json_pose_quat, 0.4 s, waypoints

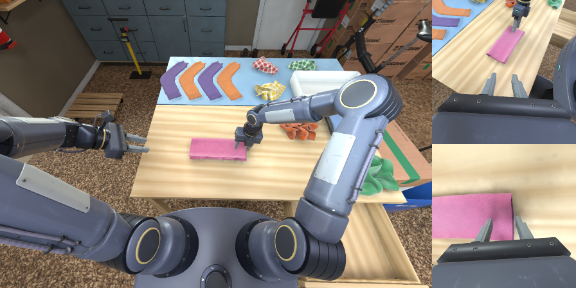R 474 -109 834, 0 14 -99, -1 -99 -14, 51. L 362 272 1008, 30 -64 -71, -90 -43 0, 34. Base. Camera 42 3 1527, 54 2 -84, 3 -100 0
{"right": {"position": [0.474, -0.109, 0.834], "rotation": [0.070, -0.998, 0.003, 0.000], "gripper": 0.051}, "left": {"position": [0.362, 0.272, 1.008], "rotation": [0.205, 0.781, -0.494, 0.323], "gripper": 0.034}, "base": [0.000, 0.000, 0.000]}

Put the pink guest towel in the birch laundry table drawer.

{"right": {"position": [0.473, -0.108, 0.822], "rotation": [0.070, -0.998, -0.002, 0.001]}, "left": {"position": [0.362, 0.271, 1.009]}}
